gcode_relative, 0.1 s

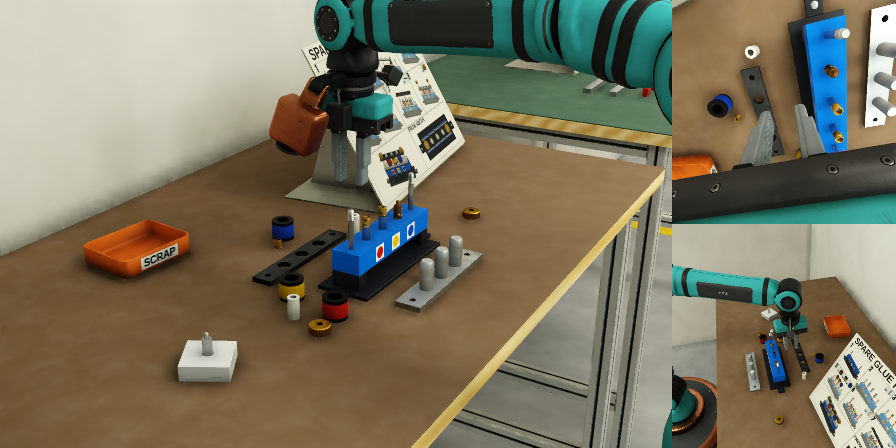R 582 -324 125, 1 0 -100, -97 24 -1, 25. Camera 205 878 573, 29 -87 -39, -95 -31 -1

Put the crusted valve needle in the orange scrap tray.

G91 G1 X-15.4 Y-1.6 Z-7.4
